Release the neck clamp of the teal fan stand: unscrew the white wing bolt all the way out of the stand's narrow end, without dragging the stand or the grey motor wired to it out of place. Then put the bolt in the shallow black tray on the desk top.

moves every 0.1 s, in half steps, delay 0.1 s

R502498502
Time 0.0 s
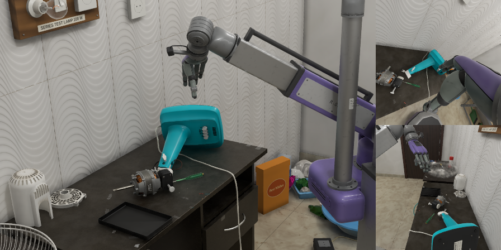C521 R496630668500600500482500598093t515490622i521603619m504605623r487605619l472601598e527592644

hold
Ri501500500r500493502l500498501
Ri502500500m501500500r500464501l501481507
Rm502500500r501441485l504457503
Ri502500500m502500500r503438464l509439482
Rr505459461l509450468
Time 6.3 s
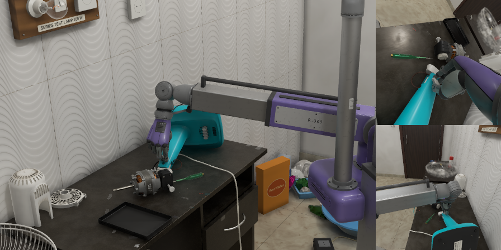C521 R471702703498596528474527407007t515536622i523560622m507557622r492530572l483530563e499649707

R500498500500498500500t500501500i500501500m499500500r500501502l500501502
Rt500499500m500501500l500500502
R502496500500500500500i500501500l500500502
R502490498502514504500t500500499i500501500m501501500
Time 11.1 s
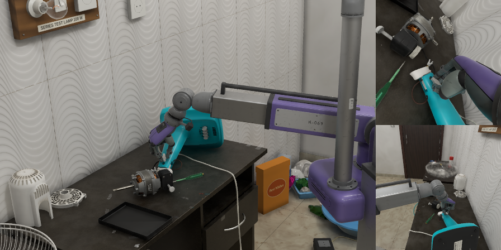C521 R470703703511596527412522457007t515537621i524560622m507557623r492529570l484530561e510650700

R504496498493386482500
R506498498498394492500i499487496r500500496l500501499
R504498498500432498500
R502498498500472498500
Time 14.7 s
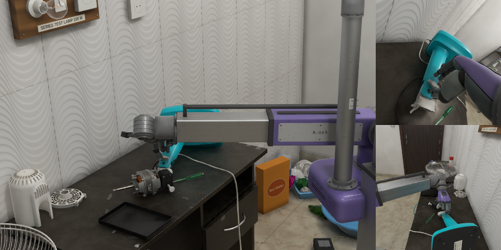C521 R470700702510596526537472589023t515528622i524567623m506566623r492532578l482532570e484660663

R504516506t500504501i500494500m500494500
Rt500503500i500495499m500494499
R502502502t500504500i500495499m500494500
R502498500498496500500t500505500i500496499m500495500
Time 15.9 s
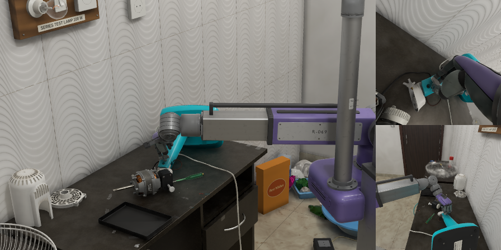C521 R470702703511596526441486580007t517536621i524559622m510557623r492531574l483531566e509658668

R502498498487386471500r500499496l501499496
R502498498487386471500t502529485i498489496r500499496l501499496
R502498500487386471500r500499496l500499496
R504498500487386471500
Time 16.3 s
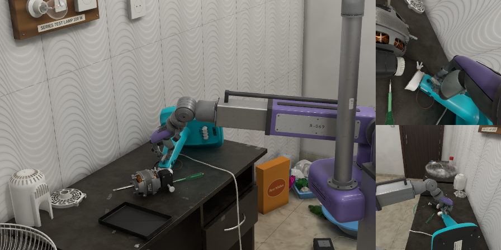C521 R470702703511596526401509512007t516536622i524559622m510557623r492529570l484530560e517653685

R502498500487386471500i498489497m495482491r500499496l500500498
R502498500485386471500
R502498500485386471500r500500496l500501499
R502498500491390478500
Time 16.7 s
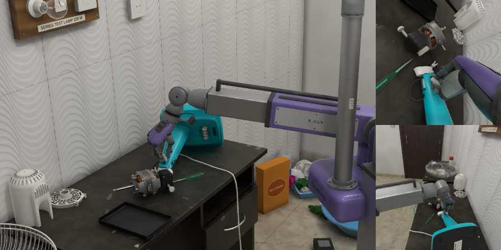C521 R471702702509596527428525436006t516536621i524559622m506556623r492528567l483530558e508649702

R504496502496394488500
R506496502500420496500m499484491r500500497l501500500
R504498502500460498500
R502498500
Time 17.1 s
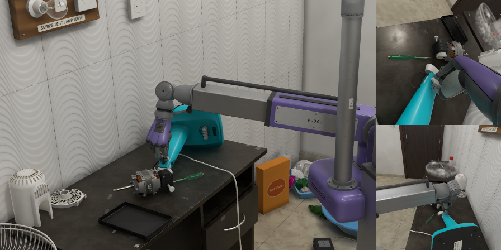C521 R471702702499596529474528407006t515536621i524559622m503556623r492529565l483531557e499648707

hold
Rt502521491i499493498m503489495
Rt501515494i499495499m503492496
Rt500505498i500498500m501497499r500500499l500501500
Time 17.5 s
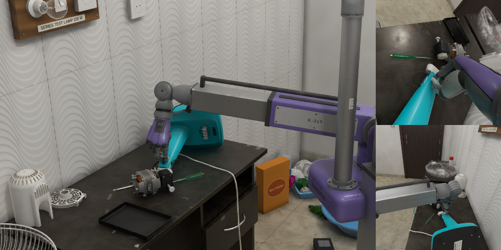C521 R471702702499596529474527407007t515536621i524559622m503556623r492529564l483531556e499648707

R502498500500498500500t500500499i499500500m498499500r500500501l500500501
Rt500499500i500501500m498500499r499500500l500500501
R502496500500504502500m499500499r499500500l500499500
R500486498502524508500i500501500m500501499r500500499
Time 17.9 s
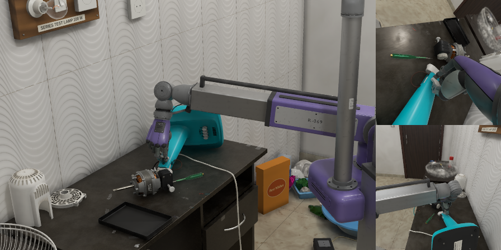C521 R471702702499596529474527407010t515534622i524561623m501557623r492528565l483531557e499648707

R498476494504548512500t500498500i500503501m500504500r500500501l500500501
R498478494502578510500t500495500i500509501m501509500r500500503l501500504
R496488498498602508500t500492500i500508500m501511500r500501506l500501508
R496494500499612518500m502508500l500500506
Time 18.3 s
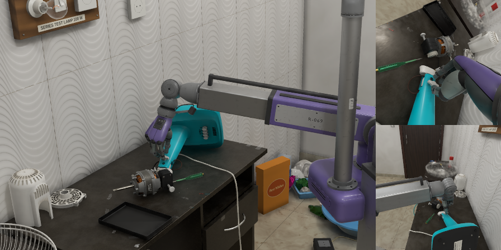C521 R470699702508596528430525433022t515530622i524568623m502565623r492529568l483530560e507646702

R500496500507616528500m503504500l499501509
R502498498511616532500r499501503
R502500500513616533500m503501500r499501503l500501505
R500500500513614533500r499501503l500502503
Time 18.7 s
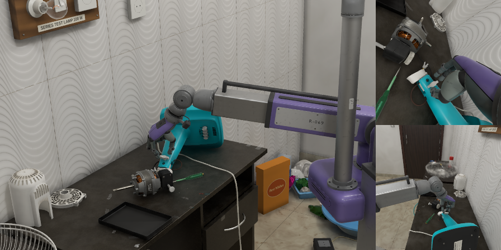C521 R470699702511596525401509510028t515526622i524569623m505569623r492530574l481531568e517649685

R500498500515616533500m501500500r500501503l501501502
R500496500515616533500r500501503l501501502
R500498500515616531500
R500498500515616531500
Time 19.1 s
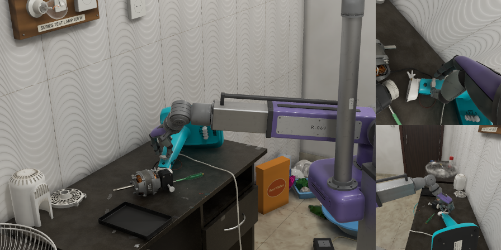C521 R470699702510597524441486580028t515526622i524569623m506569623r491531577l482532570e510655668

R500498500515618531500
R502498500515618529500l500500501
R502498500513610527500
R500498500509570516500
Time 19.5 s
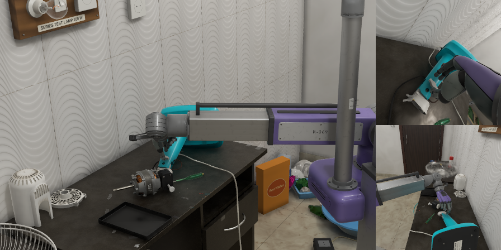C521 R470698702509596525522473594028t515526622i524569623m506569623r491531578l481532570e488658662

hold
R502498500500506500500
hold
hold
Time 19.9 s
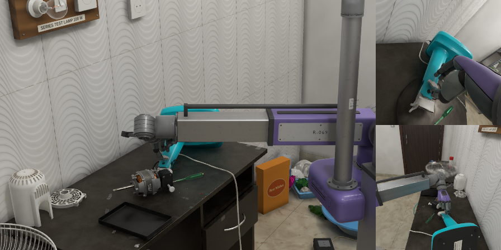C521 R470698702509596526534473590028t515526622i524569623m506569623r491531578l481532570e485658662

R504510504500506500500t500503500i500498500m500497500
R506518506500512502500t500504500i500497500m500495500
R504518506500510502500
R504512504t500504500i500497500m500495500
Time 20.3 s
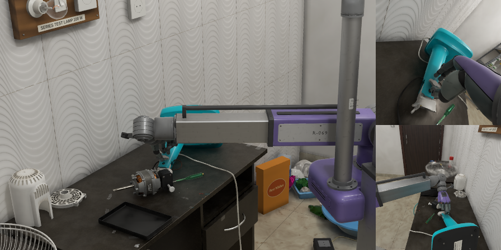C521 R470701702510596525539473588022t515529622i524567623m506565623r491531578l481532571e483661663

Rt500503500i500497500m500495500
R502500500500498498500t500503500i500497500m500495500
R500498500500494498500t500503500i500497500m500495500
R502498500498484496500t500504500i500497500m500495500
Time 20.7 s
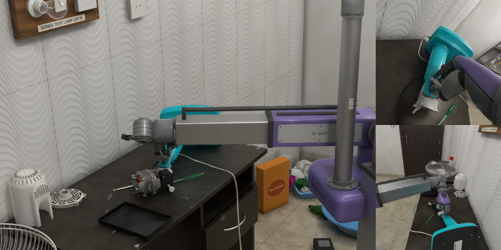C521 R470702703510596526538472588014t515532622i524564623m506560623r491531578l481532570e483662663

R502498502494456488500i500497500m501500500
R502498500493424480500t500504500i500496499m500501499
R502500500491402476500t500499500i500496499
R502500500489390474500t500505498i500498499m499496498
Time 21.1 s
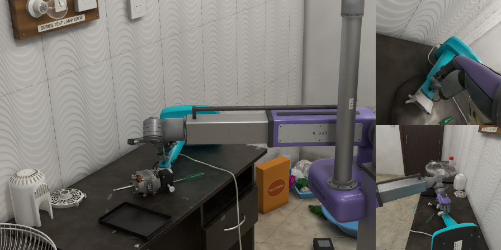C521 R470702703511596525489476596011t515535622i524561622m506560623r491531578l481532571e497661663

R502498500487388471500t502516493i498492498m499489496r500499496l501500497
R504498498487388471500t503527487i497487496m499485494l502499496
R504498498487386471500t504529485i497484495m499485493r500499496
R504498500487386471500t503527486m499485493r500499496l502500496
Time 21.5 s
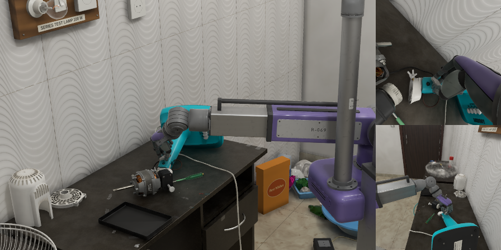C521 R470702702512596525419494559007t516537621i523560622m505557622r492531575l482531567e514656674

R502498500487386471500r500499496l502500496
R502496500487386471500r500499496
R502496500485386471500r500499496l501500496
R502496502485386471500
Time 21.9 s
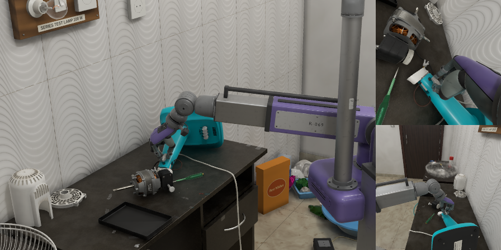C521 R471702702512596527403517481006t516537621i523560622m503556622r492529571l483531562e515651692

R502496502485386471500t502526486r500499496l500499496
R502496500487386473500r500499496l500500497
R504496500493392482500
R506496500498404494500r500500496l501501498
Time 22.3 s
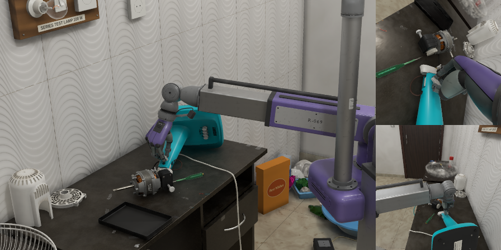C521 R471702702506596528451527417006t515537621i523560622m503556622r492528567l483531558e502649706

R504496500500440500500
hold
Rt502526487m502485492r500501497
hold
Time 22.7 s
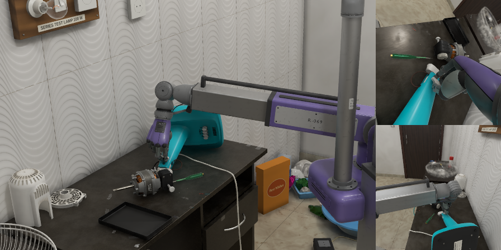C521 R471702703499596528474527407006t515537621i523560622m502556622r492529565l483531556e499648707

hold
R502498498500498500500t501514495i499492498m503491496r500500499
Rt501500500i500501500m501500500r500500501
R502496500500500500500t500500499m500501500
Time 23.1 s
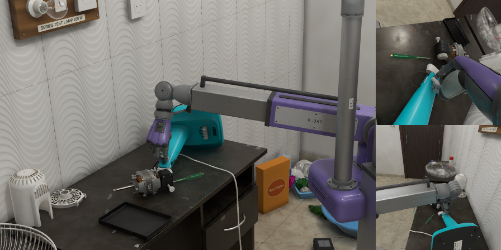C521 R471702702499596528475527407007t515535622i523560622m502556622r493529564l483531556e499648707

R502494500500506500500t500500499m500502500
R500486496502524506500i500501500
R498478494504546510500t500499500i500501500m500501500
R498480494502576510500t500496500i500505500m500505500l500500501
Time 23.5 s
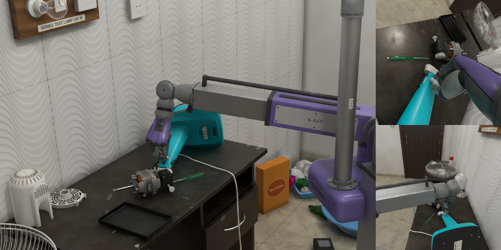C521 R470700702501596529459527413010t515535621i523562622m502558623r493529565l484531557e502647705

R496488498498602510500t500491500i500509500m501510500r499500505l499500502
R496494500499614518500t500492500m501510500r499499506l499500509
R498496500507618526500t500495501i501505500m503507500r499501509l500499509
R502498500513616531500i501501500r499502508l500501509
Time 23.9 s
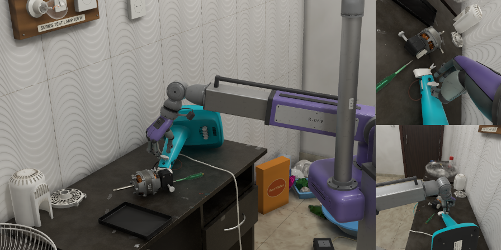C521 R470698701512596525407519469028t515526621i523571622m503568623r492529572l483531563e513647695

R502498500515614533500i501499501m503501501
R502498500515616533500m502500500r500501502l499502504
R500498498515616533500r500501501
R500498500515616533500
